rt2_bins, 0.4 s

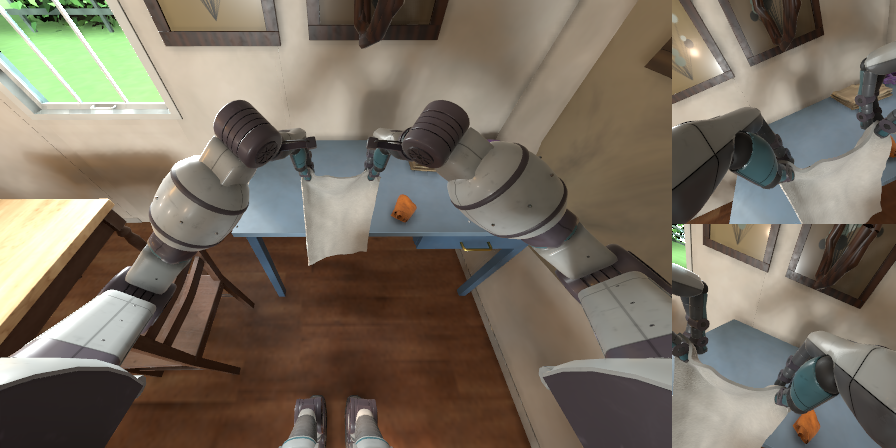R 599 -99 1142, 15 21 -97, 99 1 15, 0, tips 22 46 154, 31 66 155, 6 65 154. L 598 82 1143, 15 -20 -97, -99 0 -15, 0, tips 23 -45 155, 32 -63 155, 6 -58 153. Base. Head 0 52. Camera 99 0 1543, 61 0 -79, 0 -100 0

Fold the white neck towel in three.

0 148 123 87 128 124 128 255 128 128 128 128 128 128 128 128 128 149 126 87 128 123 128 255 128 128 128 128 128 128 128 128 128 128 128 128 128 128
